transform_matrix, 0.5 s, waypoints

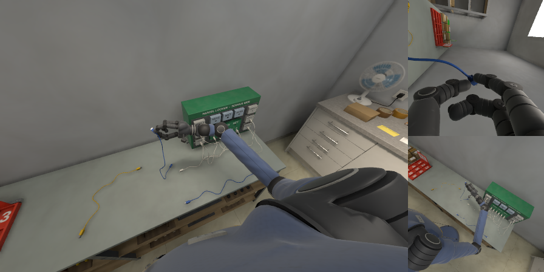R 709 -15 415, 26 95 17, -7 -16 99, 0, tips 0 -22 168, 15 4 173, -15 -25 119. Base. Head -24 47. Camera 129 -39 926, 62 -27 -73, -40 -92 0
matrix: -0.964 -0.066 0.257 0.709 0.264 -0.159 0.951 -0.015 -0.022 0.985 0.170 0.415; gripper: 0.000; thumb: 0.000 -0.022 0.168; index: 0.015 0.004 0.173; middle: -0.015 -0.025 0.119
base: 0.000 0.000 0.000
head: -0.412 0.819

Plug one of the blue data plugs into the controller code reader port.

matrix: -0.874 0.170 0.455 0.660 0.416 -0.221 0.882 -0.195 0.250 0.960 0.123 0.335; thumb: 0.000 -0.011 0.163; index: 0.015 -0.012 0.163
